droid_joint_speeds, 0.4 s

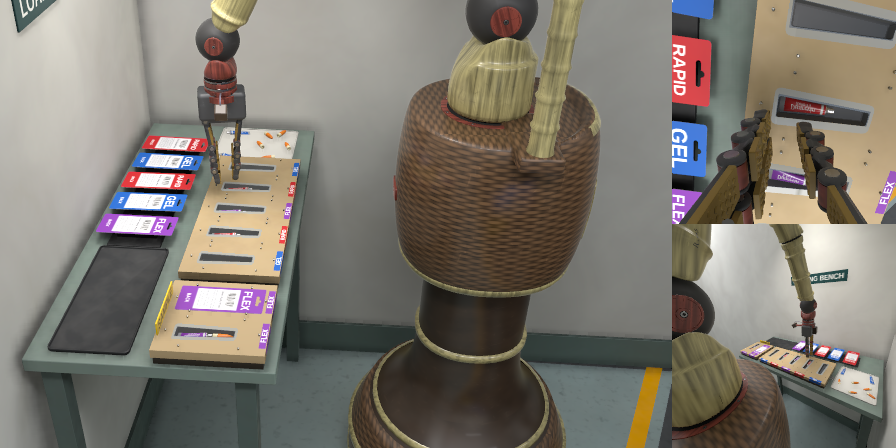R joints 2 21 41 91 1 27 77, 552 -16 78, -1 1 -100, -99 -16 1, 23. Torso joints 237. Camera 339 1397 871, -1 -84 -54, -100 -1 3

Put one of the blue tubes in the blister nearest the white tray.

[0.28, 0.08, -0.04, -0.09, -0.02, 0.06, 1.12, 0.83, 0.000]
